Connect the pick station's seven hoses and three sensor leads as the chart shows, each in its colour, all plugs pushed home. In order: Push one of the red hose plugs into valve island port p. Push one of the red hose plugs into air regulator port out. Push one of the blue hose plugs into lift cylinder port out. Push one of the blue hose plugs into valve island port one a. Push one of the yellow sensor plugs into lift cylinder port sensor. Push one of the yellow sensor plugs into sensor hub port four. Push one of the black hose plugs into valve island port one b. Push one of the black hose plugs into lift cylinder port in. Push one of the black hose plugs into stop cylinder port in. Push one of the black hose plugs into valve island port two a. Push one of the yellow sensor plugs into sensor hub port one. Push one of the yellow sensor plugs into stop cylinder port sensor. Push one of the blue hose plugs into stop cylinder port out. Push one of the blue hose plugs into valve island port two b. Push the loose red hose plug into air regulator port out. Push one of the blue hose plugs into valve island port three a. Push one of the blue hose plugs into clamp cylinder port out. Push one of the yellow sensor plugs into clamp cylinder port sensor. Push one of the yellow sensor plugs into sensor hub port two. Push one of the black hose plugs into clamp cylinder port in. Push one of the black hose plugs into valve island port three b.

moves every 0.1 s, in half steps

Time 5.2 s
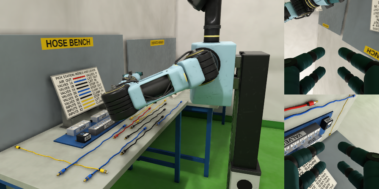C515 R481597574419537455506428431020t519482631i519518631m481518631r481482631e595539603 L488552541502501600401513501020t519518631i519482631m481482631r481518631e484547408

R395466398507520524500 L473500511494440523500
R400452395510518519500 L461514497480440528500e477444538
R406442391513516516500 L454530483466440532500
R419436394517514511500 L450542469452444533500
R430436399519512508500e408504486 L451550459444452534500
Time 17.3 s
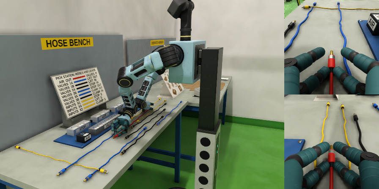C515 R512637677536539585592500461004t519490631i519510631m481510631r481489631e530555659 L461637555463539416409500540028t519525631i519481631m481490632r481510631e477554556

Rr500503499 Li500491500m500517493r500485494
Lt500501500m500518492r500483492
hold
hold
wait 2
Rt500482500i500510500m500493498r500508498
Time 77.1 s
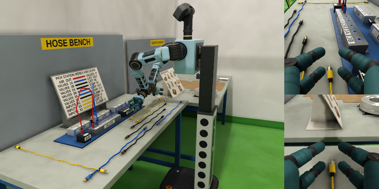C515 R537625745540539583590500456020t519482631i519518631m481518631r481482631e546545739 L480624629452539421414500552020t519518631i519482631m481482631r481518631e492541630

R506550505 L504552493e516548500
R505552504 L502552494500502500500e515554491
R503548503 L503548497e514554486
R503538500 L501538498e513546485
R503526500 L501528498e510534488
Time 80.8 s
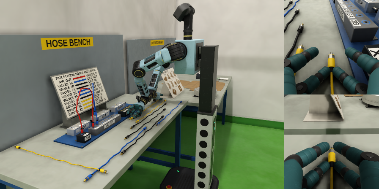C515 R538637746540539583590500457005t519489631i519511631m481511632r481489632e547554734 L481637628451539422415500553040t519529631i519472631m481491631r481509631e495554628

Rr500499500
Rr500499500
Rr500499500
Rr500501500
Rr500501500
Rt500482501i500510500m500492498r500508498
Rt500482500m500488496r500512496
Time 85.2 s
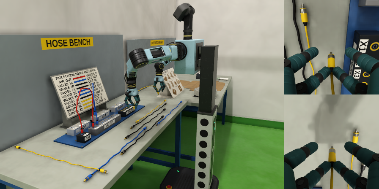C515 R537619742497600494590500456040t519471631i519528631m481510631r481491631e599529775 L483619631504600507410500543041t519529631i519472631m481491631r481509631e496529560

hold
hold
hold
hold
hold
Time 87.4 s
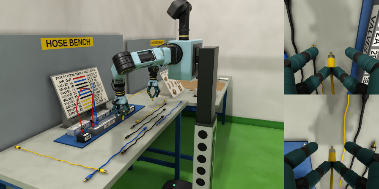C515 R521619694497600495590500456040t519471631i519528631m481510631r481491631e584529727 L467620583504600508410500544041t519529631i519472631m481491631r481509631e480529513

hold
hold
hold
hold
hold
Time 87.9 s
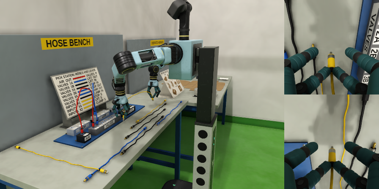C515 R521619695497600495590500456040t519471631i519528631m481510631r481491631e584529727 L467620583504600508410500544041t519529631i519472631m481491631r481509631e480529513

hold
R497480497503502500500 L503488505503492500500
R492460491505502497500 L505478509504480498500
R483434483509504495500 L503464515510466498500
R479422478512506495500 L499456523511454496500
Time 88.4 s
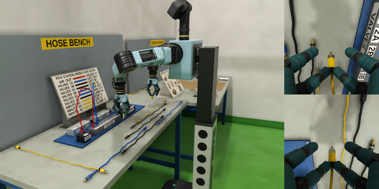C515 R520614694499600497589500455040t519471631i519528631m481510631r481491631e583527727 L467616585504599510406500535041t519529631i519472631m481491631r481509631e481529512

R473416476514508493500 L492452532514442496500
R472416474516508490500 L485452540514436499500
R469418475516508490500 L480456546514432499500
R468420473519508490500e427460482 L474460551514430501500
R466422472519508490500e425460477 L467466553513430503500
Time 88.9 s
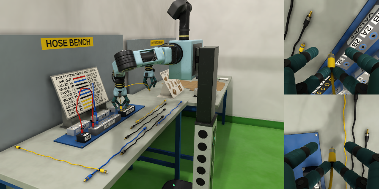C515 R514596689505600509586500450040t519471631i519528631m481510631r481491631e572521726 L464607594498598520401500488041t519529631i519472631m481491631r481509631e481528512

R464424471517510488500e426456473 L461472556513430503500
R463426470517510488500 L455478558512430505500e470496546
R464430468517510488500 L448484563511430506500e466498557
R461430465520510485500 L437490567511430509500e463498570
R457430464520510485500 L429502571511432509500
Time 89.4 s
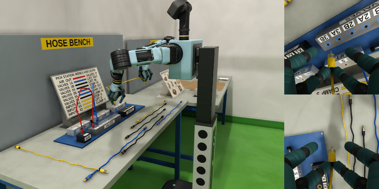C515 R506580683515597522582500443040t519471631i519528631m481510631r481491631e556512718 L453602607483596523420500440041t519529631i519472631m481491631r481509631e475527522

R452430463524512483500 L413522574510432510500
R451434459524512483500e415462420 L404540576508436509500
R454448462521512484500e425456415 L404560569505448509500
R460462467519510487500e438460418 L416568555504464508500
R473476476513508490500e457470436 L440566536502480507500
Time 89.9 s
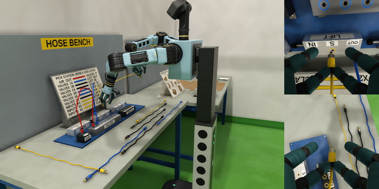C515 R495567675529589535577499436040t519471631i519528631m481510631r481491631e539503702 L433612622469594516452500412041t519529631i519472631m481491631r481509631e468533544

R486486483509504495500e472484456 L462552521503490505500
R495494491504502498500e485490474 L482530509
hold
hold
L503500500
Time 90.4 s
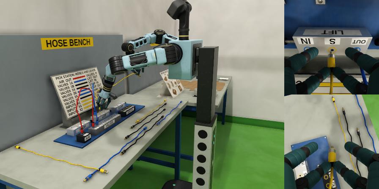C515 R493566673533587538576500435040t519471631i519528631m481510631r481491631e535501696 L427618625466593516456500410041t519529631i519472631m481491631r481509631e469537549

hold
hold
L500506497
L498512496
L497514497
L494510501
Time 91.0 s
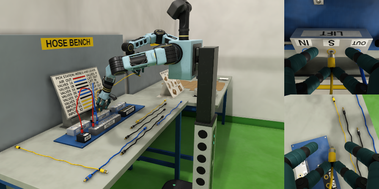C515 R493566673532587537576500435040t519471631i519528631m481510631r481491631e536501697 L427620625466593516456500410041t519529631i519472631m481491631r481509631e469538550

L495506503
L495504503
L497504503
L499504502
L502504501
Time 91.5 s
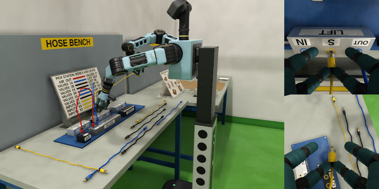C515 R493566673532587537576500435040t519471631i519528631m481510631r481491631e536501697 L425622625466593516456500410041t519529631i519472631m481491631r481509631e469539551

L503506500
hold
hold
hold
hold
hold
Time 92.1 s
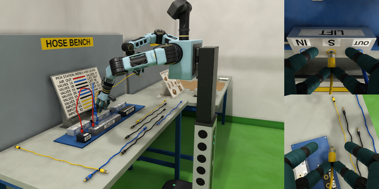C515 R493566673532587537576500435040t519471631i519528631m481510631r481491631e536501697 L425622626466593517456500410041t519529631i519472631m481491631r481509631e469539551

L507504498
L510506498
L511508496
L511508496
L510512498
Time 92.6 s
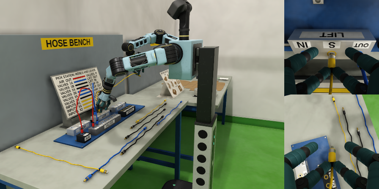C515 R493566673532587537576500435040t519471631i519528631m481510631r481491631e536501697 L426622625466592517456500410041t519529631i519472631m481491631r481509631e469539551

L507516498
L504518498
L503520497
L501522498m500505499r500495499
L501524498m500508499r500493498
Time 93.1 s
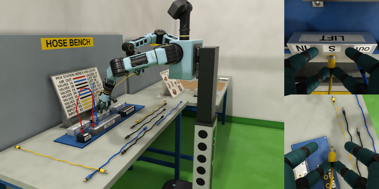C515 R493566673532587537576500435040t519471631i519528631m481510631r481491631e535501696 L427624625465592517456500410041t519529631i519472631m481490631r481509631e469540551

L503520500m500511498r500491497
L504518498r500488496
L503512500m500513496r500486495
L501508498m500514495
L501502498
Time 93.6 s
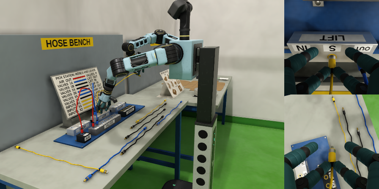C515 R493566673532587537576500435040t519471631i519528631m481510631r481491631e535501696 L427624625465592517456500410041t519529631i519472631m481491632r481510631e469540551

L501498498
L501498498
hold
hold
L503500500m500504497r500495498
Lr500492496
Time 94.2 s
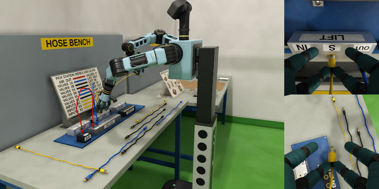C515 R493566673532587537576500435040t519471631i519528631m481510631r481491631e536501697 L427624625466593517456500410041t519529631i519472631m481491632r481510632e469540551

Lr500490495
Lt500499500i500501500m500504498r500494497
Lt500492500i500508500m500501500r500499500
Lt500491498i500513497m500514494r500487494
Lt500481493i500529489m500529483r500471483
Lt500476490i500535482m500538474r500461474
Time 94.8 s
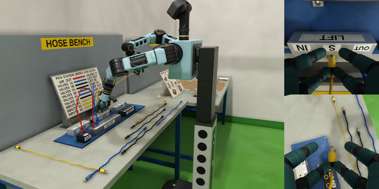C515 R493566673532587537576500435040t519471631i519528631m481510631r481491631e536501697 L427624625466593516456500410008t519514627i519490626m481491631r481509631e469540551

R502500501499506502500 L505494497t500500502i500498503m500489500r500510500
R500500500495512506500 L509484495m500487500r500513500
R498502499488524511500 L519472492498502499500m500486500r500514500
R498504496483534517500 L529460487497504497500i500492503m500492500r500509500
R497510495481544523500 L539454481495508493500m500499500r500501500e497470472
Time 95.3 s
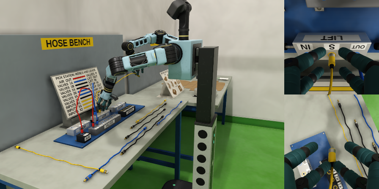C515 R492566673531591527565500424040t519471631i519528631m481510631r481491631e537501699 L430619623467593516455500411019t519518631i519483631m481479631r481521631e469538548

R495514493480552528500 L548450473495512491500m500503500r500498500e498466465
R494520492480556530500 L555450468491518485500i500499500r500497500
R492524491483558533500 L560454461490522481500
R492530488485560534500e533508535 L561458457485528477500
R491534485489560535500 L565464452482534475500
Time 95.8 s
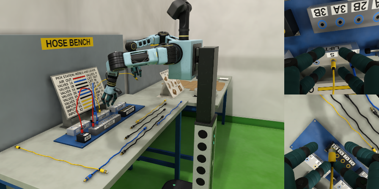C515 R489572670515599505528501404040t519471631i519528631m481510631r481491631e544504707 L442609616480597513442499419020t519518631i519482631m481482631r481518631e469531538

R491538485492560535500 L569470448479540472500
R490544484495558535500 L570474443473544470500
R488548483498554534500 L567480441469548469500
R488550483500550531500 L563486443464552471500
R490550484503546528500e494500495 L557494443460554473500
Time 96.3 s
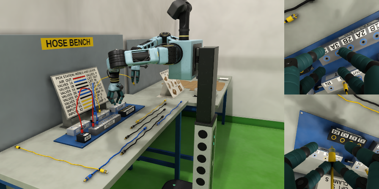C515 R486582666491600502486501401040t519471631i519528631m481510631r481491631e548505712 L456605603502600495418499443020t519518631i519482631m481482631r481518631e470528534

R491550485502542525500e488502490 L553500445459554474500e493490533
R491550485505538522500 L549504447457552477500
R493550486506534521500 L545506452456552482500
R493550489506530518500 L542510455453552485500
R493550489506528515500 L538514456452552489500
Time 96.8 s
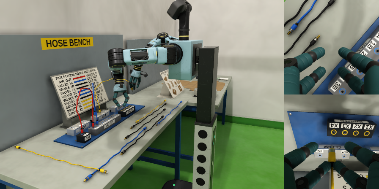C515 R483593664478597510460500408040t519471631i519528631m481510631r481491631e544506709 L466606591508592462402499479020t519518631i519482631m481482631r481518631e468527540

R495550491504524514500 L536516460451552493500
R494552492505522512500 L535520461451552496500
R495552493505518512500 L530522463450550501500
R494554495505516509500 L529526464449548505500
R494556498505514509500e472532477 L525530466450548508500
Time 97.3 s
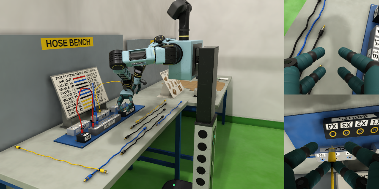C515 R481605663472594518446500416040t519471631i519528631m481510631r481491631e538512704 L472611582488572432401499517020t519518631i519482631m481482631r481518631e468530554

R494558498505512507500e472530474 L523532469449548512500
R494556501503510505500 L519532474452544515500
R494554501 L515532479456538516500
R496546502500504503500 L510528485465528515500
R496536502 L506522489474520512500
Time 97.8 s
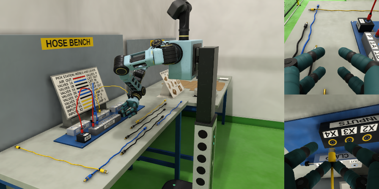C515 R479617663471593521441500419040t519471631i519528631m481510631r481491631e533519700 L474617577460544419410500544020t519518631i519482631m481482631r481518631e471539570

R499522502 L504514493484512507500
L502506494492506504500
hold
hold
hold
